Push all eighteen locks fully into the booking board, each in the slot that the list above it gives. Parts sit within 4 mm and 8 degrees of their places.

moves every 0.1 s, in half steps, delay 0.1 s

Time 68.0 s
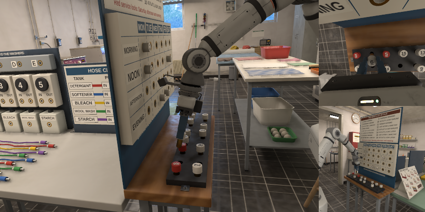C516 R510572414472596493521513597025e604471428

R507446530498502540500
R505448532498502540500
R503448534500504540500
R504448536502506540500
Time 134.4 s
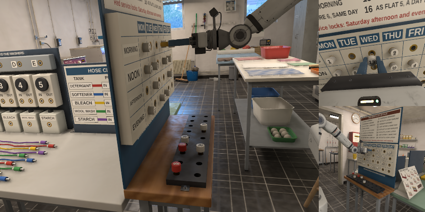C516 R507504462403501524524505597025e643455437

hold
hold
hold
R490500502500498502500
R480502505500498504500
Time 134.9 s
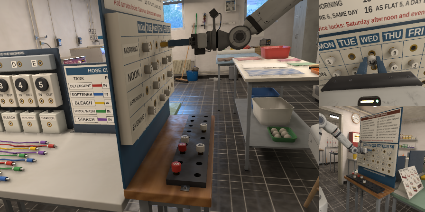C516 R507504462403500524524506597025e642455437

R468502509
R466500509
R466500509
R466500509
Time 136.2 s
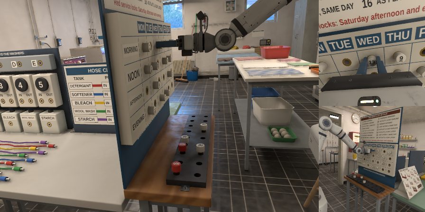C516 R496504465403499523523506597030e632457439

hold
R516500495496498494507
R538500490491496484500
R555504482487496475500
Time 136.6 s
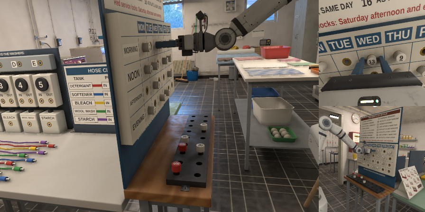C516 R497505465403502522522507597044e633457439

R557516476485496469500
R549534466483494465500
R540548462485492465500
R538558456486492463500
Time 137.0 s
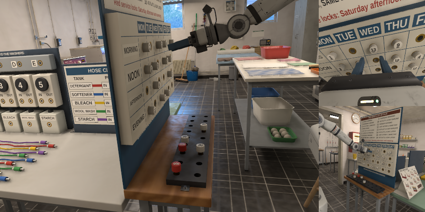C516 R508509459405525518521513597044e646454437

R534568453486492463500
R530572451488492462500
R528576451490492462500
R526576449490492460500
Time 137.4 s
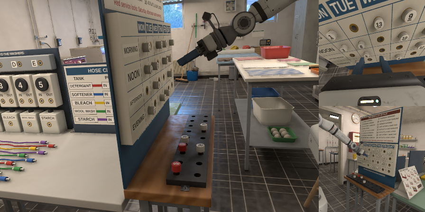C516 R515523450414550509520516597044e649454436

R524578449490494460500
R522580451492494460500
R520582451494492462500
R518580453494492462500
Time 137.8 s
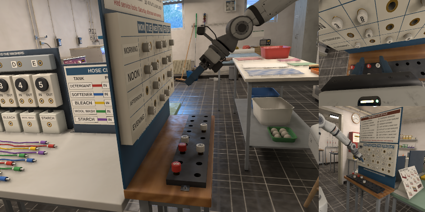C516 R520540440431572502520516597044e644455435

R518580455496494460500
R516580459498496460500
R514578461498496460500
R512576463498496460500
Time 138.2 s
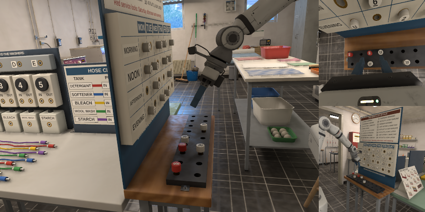C516 R523556431453588498520513597044e633457434

R511574468500498460500
R511574472502498460500
R509570476502500462500
R505562482502502464500
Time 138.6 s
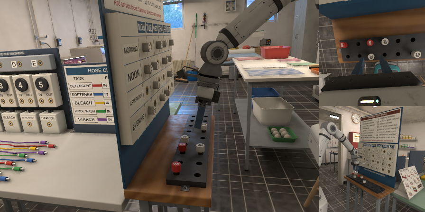C516 R525572425479598498522506597044e617463432

R503548488503502470500
R502534494501502478500
R502518498501502488500
R502508500
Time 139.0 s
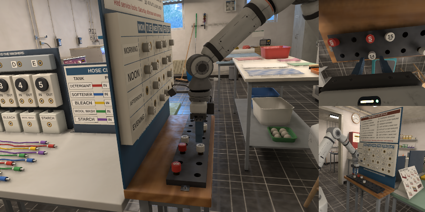C516 R526581423499600500524501597044e605470430

R500502500500500498500
hold
hold
hold
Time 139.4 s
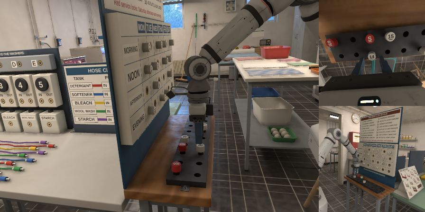C516 R526581423500600500524500597044e603472430

R502522500
R500542502500500500493
R500546502
R500532500
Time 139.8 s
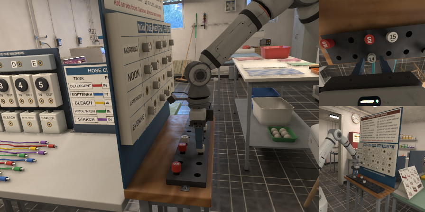C516 R526587423500600500524500597039e601473429

R502518500
hold
R500500500
R500498500500500500463
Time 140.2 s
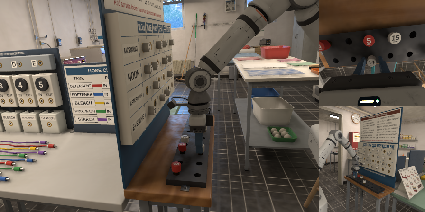C516 R526590423500600500524500597037e599475429

hold
R500500500
hold
R502496500
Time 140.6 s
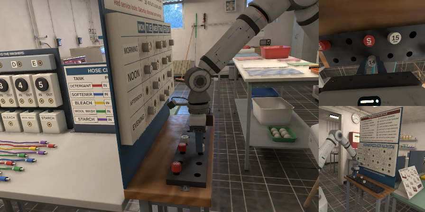C516 R526590423500600500524500597025e599475429

R500472500
R500444500500500504500
R504436504499498516500
R508444508497498530500
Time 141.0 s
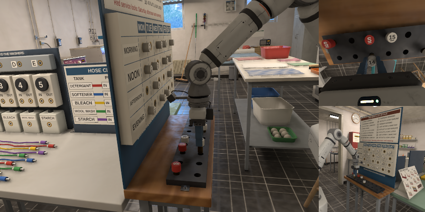C516 R526583423498600500524501597025e602473430

R507450514496498538500
R505450518496498540500
R501450524498500540500
R499450528500502540500
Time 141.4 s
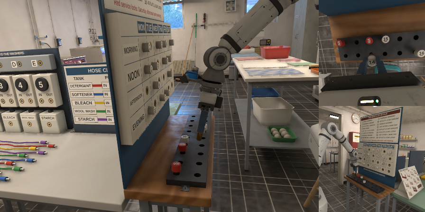C516 R527573426472596497521509597025e617463432

R495448532502504540500
R493450534502504540500
R492450538502504540500
R490450542504504540500
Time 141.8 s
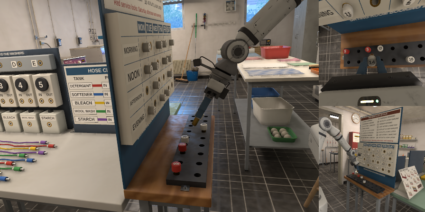C516 R526563432446584499520514597025e630458434

R486450545506506540500
R484450545506506540500
R482452547508508538500
R480452549508508538500
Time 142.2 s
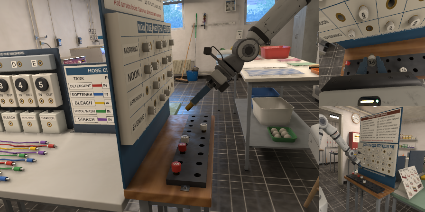C516 R523552441425566504519516597025e639456435

R476456551510508538500
R474458549512508540500
R472462547514508537500
R470466545514508537500
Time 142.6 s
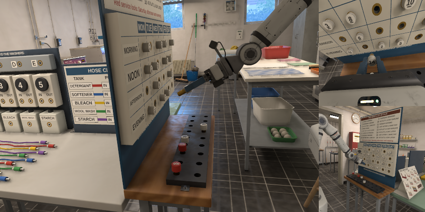C516 R518543451411543512520515597025e640455437

R468470541516508537500
R468476537516508537500
R469482531515508533500
R473490523515506527500
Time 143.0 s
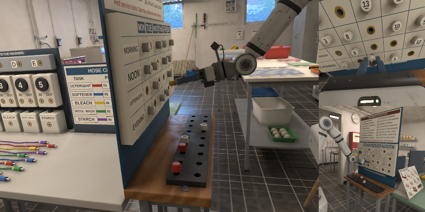C516 R512538459404518520522510597025e632458438

R477496513513504521500
R482498509509504518500
R490500504504502512500
R494500502502500506500
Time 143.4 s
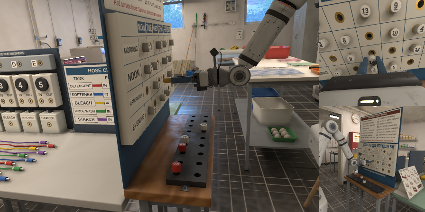C516 R508537462403502524524506597025e621461440

R498500500502500504500
hold
hold
hold
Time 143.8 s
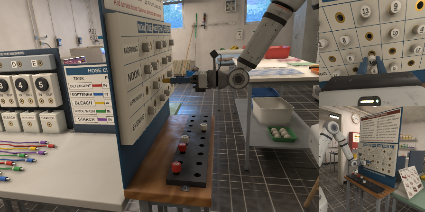C516 R507537462403500524524505597025e619463440

R492500502498498502500
R480502505498498504500
R470502509
R466500509
R466498509
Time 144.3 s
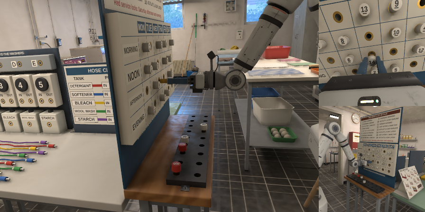C516 R504538463403498523523506597025e616464441

R466500509
R472500507
R482500505
R492500502
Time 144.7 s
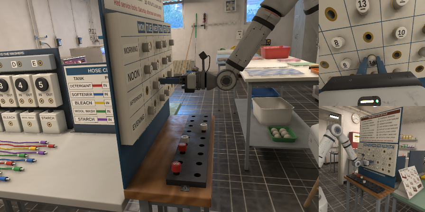C516 R497537465403498523523506597025e612466442

hold
hold
R496500502500500500512
hold
hold
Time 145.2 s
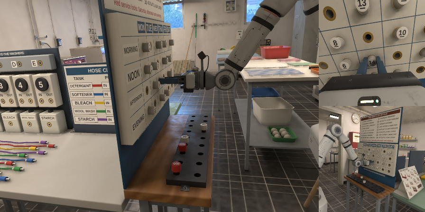C516 R496537465403498523523506597025e612466442

hold
hold
hold
R510500498498498494507
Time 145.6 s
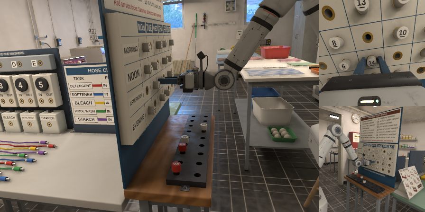C516 R496537465403498523523506597037e611467442

R530500493493498482500
R546500488489498472500
R547502484489496466500
R541510482489496464500
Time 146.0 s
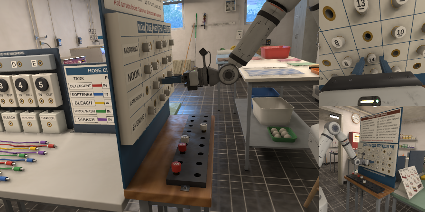C516 R501537464403509522523508597044e619463441

R535516481488496462500
R531522475488496462500
R525526473488494462500
R521532473488494462500
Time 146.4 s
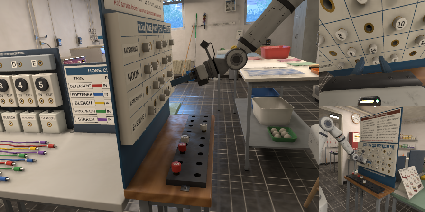C516 R508541460408535517522510597044e631458439

R517536471490496462500
R515540471490496460500
R511542470490494460500
R511544472492494462500
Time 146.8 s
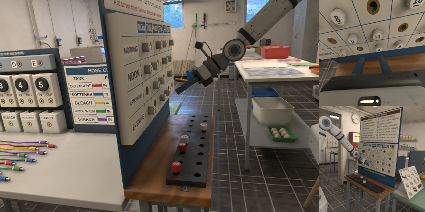C516 R512548454420559511522511597044e633457438

R509546472492496462500
R507548472494496460500
R505548474494496460500
R505548476494496462500
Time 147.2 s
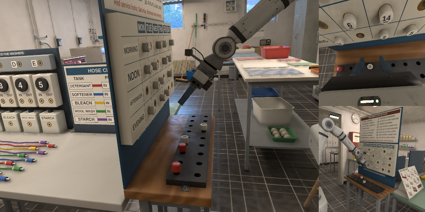C516 R514557449439579505522510597044e626459438

R505548478496498462500
R503548480496498460500
R501550482496498460500
R501550486496498462500
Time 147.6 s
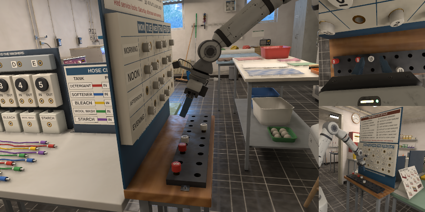C516 R515567444463593502523507597044e615464438

R502550490498500462500
R500544492498500464500
R500536494499500470500
R500526498499500478500
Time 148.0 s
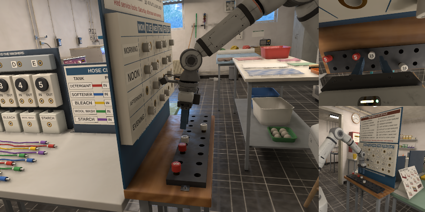C516 R515577442489599500524502597044e602472438

R502514500501500488500
R500508500500500494500
R500502498500500498500
R500500500
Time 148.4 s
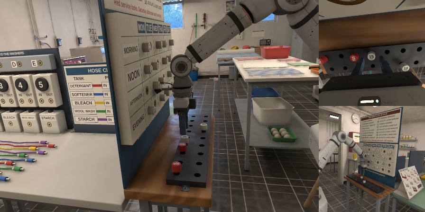C516 R515581441500600500524500597044e596477438

hold
hold
R500522500
R500544498500500500493
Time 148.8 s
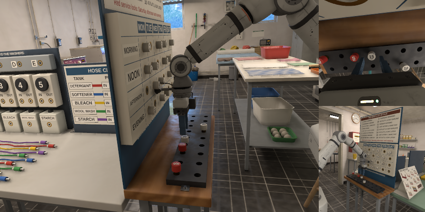C516 R515581441500600500524500597044e596477438

R500548498
R500532498
R502516500
hold
